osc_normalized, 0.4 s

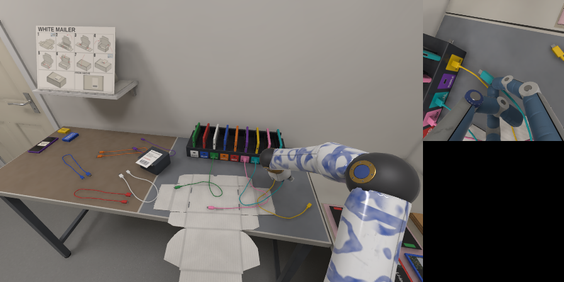R 657 -54 98, 50 -41 -76, -82 7 -57, 13, tips 0 28 101, 6 3 144, -7 4 144. Base. Camera 26 166 720, 79 13 -60, 17 -99 0

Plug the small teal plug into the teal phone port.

[0.114, 0.029, 0.052, -0.454, 0.087, 0.061, 1.00, 0.000, 0.000, 0.000, 0.000, 0.000, 0.000, 0.000, 0.000, 0.000, 0.000, 0.000, 0.000]
